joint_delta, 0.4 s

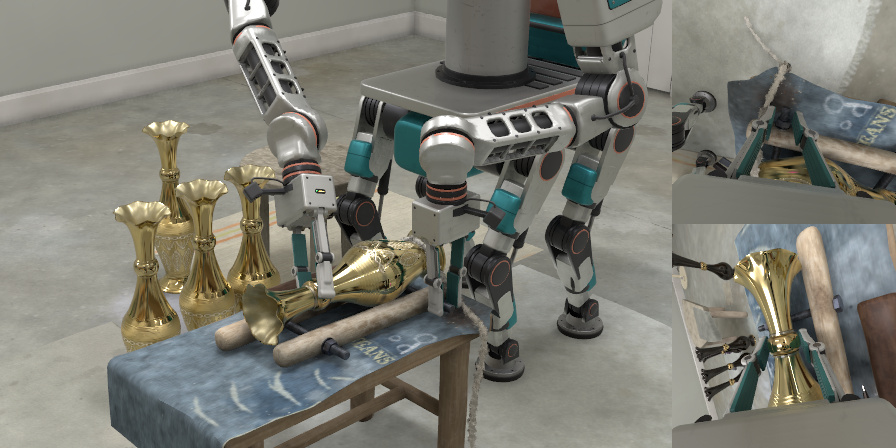R joints 92 -10 -111 50 50 -25 -72, 652 210 370, 33 55 -77, -3 -81 -59, 49. L joints 26 13 -8 105 48 -113 -41, 460 309 328, -2 0 -100, 100 1 -2, 30. Torso joints 66. Camera 1667 1412 1152, -61 -69 -39, -75 66 0

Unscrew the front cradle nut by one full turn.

R500500500500500499500486 L359563465581288862431500
